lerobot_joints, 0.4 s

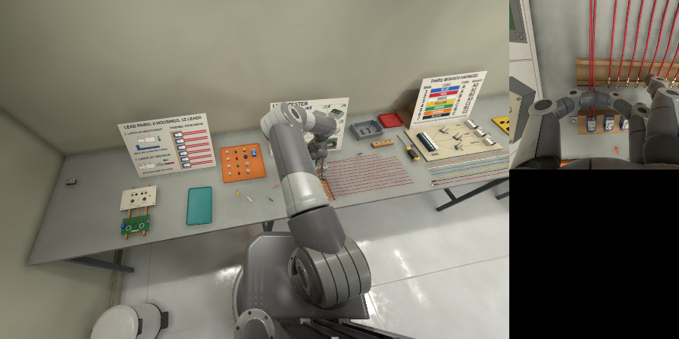R joints -16 83 -48 79 48 62 103, 637 -160 30, -8 -3 -100, -98 -18 8, 0, tips 0 -9 159, 30 95 176, 0 8 162, -30 94 176. Torso joints 911. Base. Camera 9 157 985, 53 0 -85, 1 -100 0
{"j1.pos": -16.2, "j2.pos": 82.6, "j3.pos": -48.2, "j4.pos": 79.0, "j5.pos": 48.4, "j6.pos": 61.8, "j7.pos": 103.0, "grip.pos": 0, "thumb_x.pos": 0.0, "thumb_y.pos": -8.9, "thumb_z.pos": 158.7, "index_x.pos": 30.3, "index_y.pos": 94.7, "index_z.pos": 176.3, "middle_x.pos": 0.0, "middle_y.pos": 8.0, "middle_z.pos": 161.7, "ring_x.pos": -30.3, "ring_y.pos": 94.2, "ring_z.pos": 176.4, "t1.pos": 910.7, "forward.pos": 0.0, "left.pos": 0.0, "turn_left.pos": 0.0}

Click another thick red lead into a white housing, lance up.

{"j1.pos": -17.2, "j2.pos": 82.2, "j3.pos": -48.0, "j4.pos": 80.0, "j5.pos": 48.8, "j6.pos": 61.3, "j7.pos": 103.3, "grip.pos": 0, "thumb_x.pos": 0.0, "thumb_y.pos": 7.4, "thumb_z.pos": 146.8, "index_x.pos": 30.3, "index_y.pos": 95.2, "index_z.pos": 175.9, "middle_x.pos": 0.0, "middle_y.pos": -20.0, "middle_z.pos": 140.0, "ring_x.pos": -30.3, "ring_y.pos": 94.4, "ring_z.pos": 176.5, "t1.pos": 910.7, "forward.pos": 0.0, "left.pos": 0.0, "turn_left.pos": 0.0}
